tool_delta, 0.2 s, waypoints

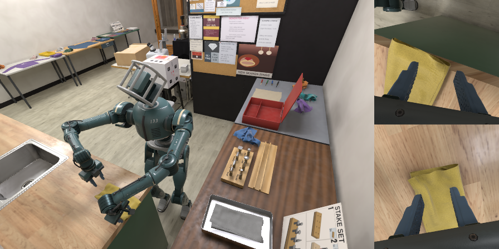R -557 833 609, 1 100 2, 51 -2 86, 40. L -378 888 444, 0 97 26, -44 23 -87, 55. Base. Camera 1005, -4 61 79, 100 7 0

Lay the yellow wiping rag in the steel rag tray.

R507499483500500498500 L508496499508490490506 B500500500
